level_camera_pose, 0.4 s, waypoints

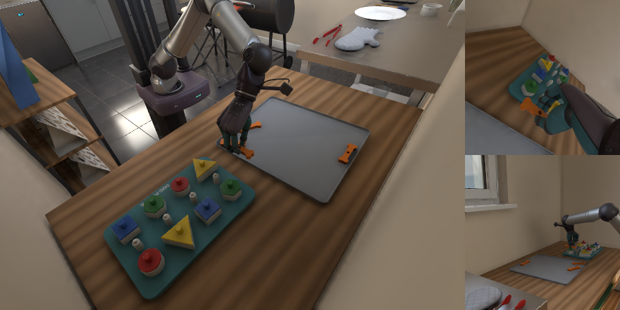R -13 454 469, 0 100 0, -62 0 -78, 11, tips 15 34 124, 24 60 125, 6 59 125, -10 41 57, -21 40 52. Base. Camera 564, -5 72 69, 100 7 0
R497613367500600500438500422011t500500500i500500500m500500500r500500500l500500500 B500500500

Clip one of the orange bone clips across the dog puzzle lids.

R480615354499600500432500426000t502521492i498490497m499490495r500501499l500501499
